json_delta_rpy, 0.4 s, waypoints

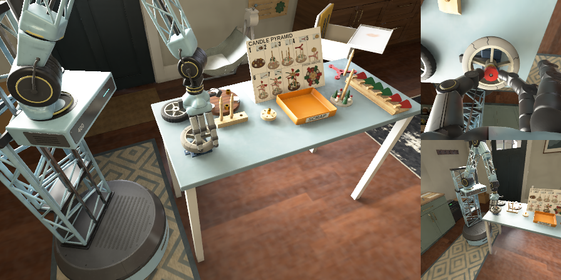R 531 111 119, 0 -1 -100, 49 -87 0, 27, tips 0 -26 176, 30 104 172, 0 24 178, -30 104 172. Base. Camera 696 -636 803, -11 70 -70, 99 13 -3

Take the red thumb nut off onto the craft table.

{"arm": {"position": {"x": 0.8, "y": -0.2, "z": 0.1}, "rotation": {"roll": 0.4, "pitch": 0.3, "yaw": 52.7}, "grip": 0.08, "thumb": {"thumb_x": 0.0, "thumb_y": 19.3, "thumb_z": -7.7}, "index": {"index_x": 0.0, "index_y": -5.6, "index_z": 3.4}, "middle": {"middle_x": 0.0, "middle_y": -29.0, "middle_z": -12.0}, "ring": {"ring_x": 0.0, "ring_y": -5.6, "ring_z": 3.4}}, "base": {"forward": 0.3, "left": 0.0, "turn_left": 0.0}}
